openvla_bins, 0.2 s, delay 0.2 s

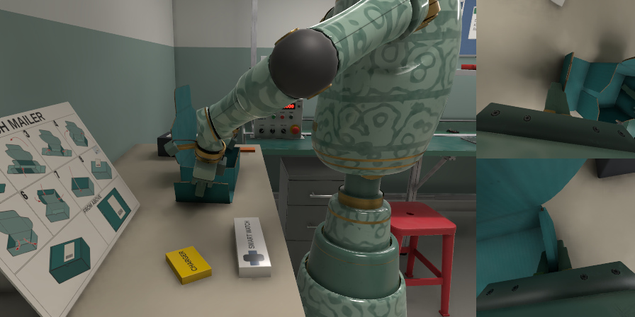R -94 13 1183, -45 84 28, 7 -28 96, 9. L -95 81 848, -22 74 63, 6 -64 77, 0. Base. Camera 361, 1 -96 -28

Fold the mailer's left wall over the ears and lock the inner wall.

128 128 128 128 128 128 0 127 109 139 129 123 133 0 128 128 128
